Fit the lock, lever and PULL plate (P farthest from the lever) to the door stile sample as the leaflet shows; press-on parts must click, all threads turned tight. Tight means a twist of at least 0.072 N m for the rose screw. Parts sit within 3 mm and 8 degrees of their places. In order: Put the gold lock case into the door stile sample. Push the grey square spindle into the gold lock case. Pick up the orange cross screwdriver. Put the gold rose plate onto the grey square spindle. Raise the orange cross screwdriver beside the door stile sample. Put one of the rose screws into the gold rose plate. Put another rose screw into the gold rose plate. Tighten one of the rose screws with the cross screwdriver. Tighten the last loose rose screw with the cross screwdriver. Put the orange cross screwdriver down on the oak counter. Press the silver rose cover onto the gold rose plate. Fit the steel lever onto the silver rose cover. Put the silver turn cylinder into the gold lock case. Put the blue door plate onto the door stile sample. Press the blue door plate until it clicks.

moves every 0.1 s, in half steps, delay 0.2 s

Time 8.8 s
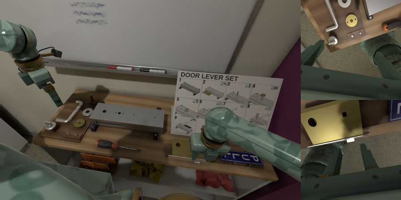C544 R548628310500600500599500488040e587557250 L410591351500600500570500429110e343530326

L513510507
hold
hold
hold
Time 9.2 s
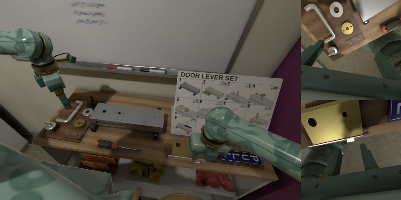C544 R548628310500600500599500488040e587557250 L416596355500600499559500419110e348532331

hold
hold
L498498498
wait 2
L500498500
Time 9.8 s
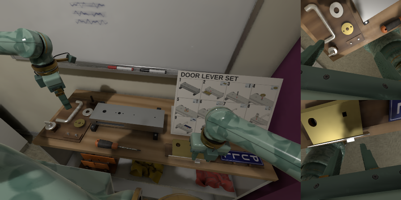C544 R548628310500600500599500488040e587557250 L416596354500600500559500419110e348532331

hold
R500502498
R500520500
R500540500500502500500
R500550500502502500500
R502550500502502500500
R500544500
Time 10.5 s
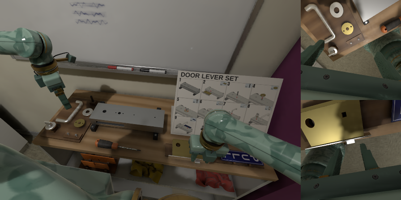C544 R548632310500600500599500488040e587559251 L416596355500600500559500419110e348532331

R500536500
R500520500
hold
hold
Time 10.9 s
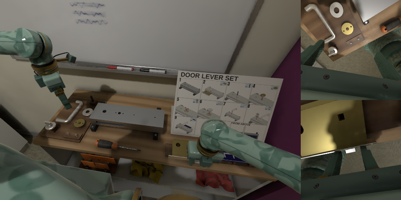C544 R548642310500600501599500487040e587562253 L416596355500600500559500419110e348532331

R500498498500500500460
hold
R500500500
hold
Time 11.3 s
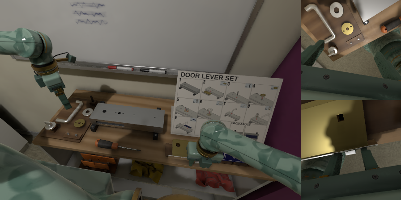C544 R548643310500600501599500487035e586562253 L416596355500600500559500419110e348532331

hold
hold
L500500498500502500460
L500500498500502500460
L500498500500500500460
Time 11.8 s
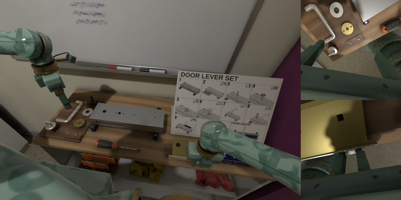C544 R548643310500600501599500487021e587562253 L416596354500600500559500419107e348532331

L500498500500500500460
L500500500500500500460
L500500500500500500483
hold
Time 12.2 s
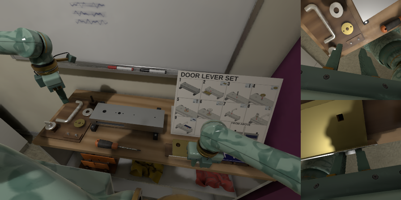C544 R548643310500600501599500487021e586562253 L416596354500600500559500419028e348532331

hold
R494488501
R484470501
R460458506 L498498498
R426454511
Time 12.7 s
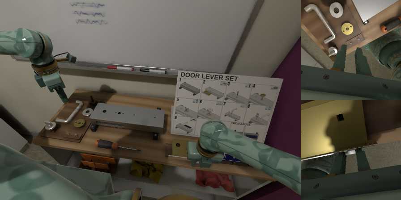C544 R547642311500600500599500487021e586562254 L416596355500600500559500419020e348532331

R404468516
R392484518e474528593
R390496517e464530601
R386498519e453530606
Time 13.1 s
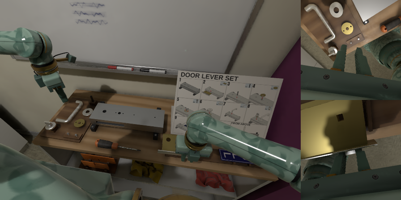C544 R531634313501600500599499486021e584566268 L416596354500600500559500419020e348532331

R386498519502502502500
R390498519
R388500519
R390498519
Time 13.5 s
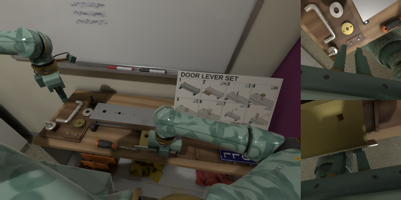C544 R510634317501600500599499486021e575571286 L416596354500600500559500419020e348532331

R390498517502500500500
R388498519
R390498519502502502500
R394498518e404512547
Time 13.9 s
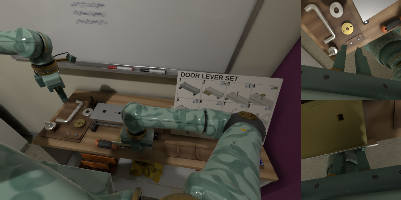C544 R486635322501600500599499485021e557574306 L416596354500600500559500419020e348532331

R409498515
R428498511
R456496507
hold
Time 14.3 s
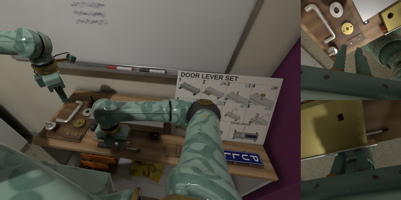C544 R464635326501600499599499485021e537576318 L416596355500600500559500419020e348532331

R498498502
hold
hold
R498496502504500501500
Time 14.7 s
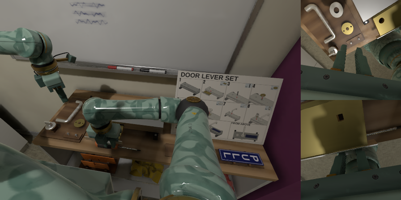C544 R458635327500600500599500484021e531576320 L416596354500600500559500419020e348532331

R495496503503500503500
R495498505
R498498508
R500496510
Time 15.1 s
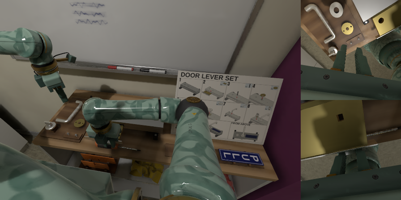C544 R458635327500600501599501485021e531576320 L416596354500600500559500419020e348532331

R502496511
R502498511
R502498511
R500496510
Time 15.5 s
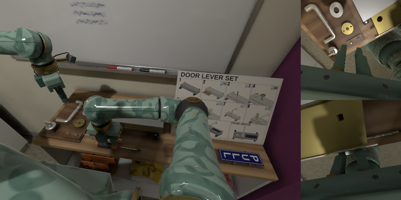C544 R458635329499600500599501484021e531576320 L416596354500600500559500419020e348532331

R501496506
hold
hold
hold
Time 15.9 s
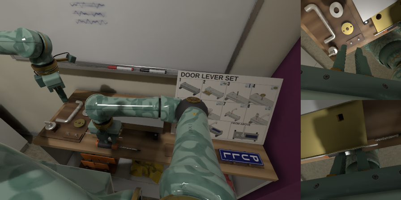C544 R458635331499600500599501484021e531576320 L416596355500600500559500419020e348532331

hold
R502498519
R504498538
R506496548
R508496551e498506500
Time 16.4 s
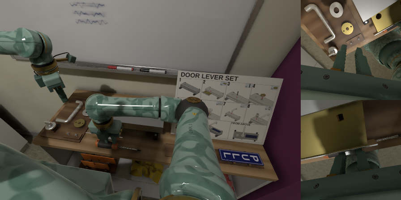C544 R458635332499600501599501485021e531576320 L416596354500600500559500419020e348532331

R508496549
R506496546
R503496535504500501500
R501496525
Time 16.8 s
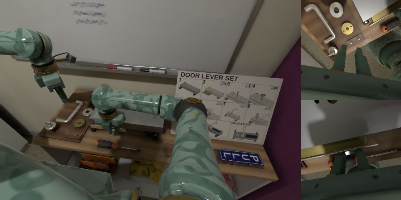C544 R460635344499600500599501485021e530577320 L416596355500600500559500419020e348532331

R502498511
hold
R503496505
hold
